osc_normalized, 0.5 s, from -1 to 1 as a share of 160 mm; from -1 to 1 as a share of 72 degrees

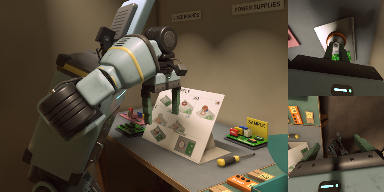R 368 -370 298, 0 0 -100, -57 -82 0, 110. L 357 614 66, 1 0 -100, 98 20 1, 20. Base. Camera 444 -1173 518, -15 97 -20, 99 15 -5

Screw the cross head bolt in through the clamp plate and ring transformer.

[0.000, 0.000, 0.000, 0.000, 0.000, 0.000, -1.00, -0.002, 0.002, 0.000, -0.004, 0.006, 0.814, 0.64, 0.000, 0.000, 0.000]
